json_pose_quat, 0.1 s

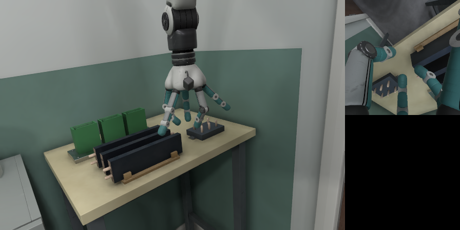R 425 -291 121, 0 0 -100, 93 -38 0, 45, tips 0 -31 147, 112 -36 130, 18 25 146, -18 25 146, -112 -36 130. Base. Camera 139 239 337, 51 -80 -31, -86 -50 -10
{"arm": {"position": [0.425, -0.291, 0.121], "rotation": [0.001, -0.830, -0.558, 0.000], "gripper": 0.045, "thumb": [0.000, -0.031, 0.147], "index": [0.112, -0.036, 0.130], "middle": [0.018, 0.025, 0.146], "ring": [-0.018, 0.025, 0.146], "little": [-0.112, -0.036, 0.130]}, "base": [0.000, 0.000, 0.000]}

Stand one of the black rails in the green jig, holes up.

{"arm": {"position": [0.428, -0.292, 0.119], "rotation": [0.002, -0.830, -0.558, 0.001], "index": [0.113, -0.036, 0.129], "middle": [0.019, 0.025, 0.146], "ring": [-0.019, 0.025, 0.146], "little": [-0.113, -0.036, 0.129]}, "base": [0.029, -0.004, 0.000]}
